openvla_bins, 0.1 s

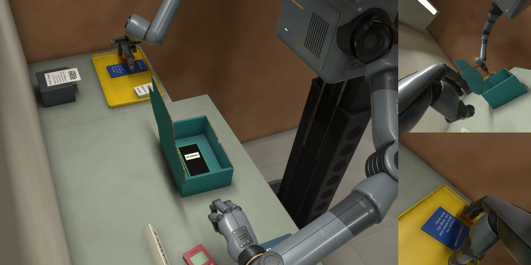R -277 -283 1577, -5 71 70, -41 -65 64, 89, tips 16 -6 123, 28 99 125, 6 99 125, -13 40 67. L 55 206 968, -38 5 92, 30 95 7, 30, tips 17 -24 124, 26 -70 125, 6 -70 125, -13 -40 67. Base. Camera 979, 5 -71 -70

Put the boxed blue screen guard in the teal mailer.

127 133 137 128 128 128 231 129 130 129 128 127 128 128 127 128 128 128 128 128 128 128 128 128 128 79 128 128 128 128 128 128 128 128 128 128 128 128 128 128 128
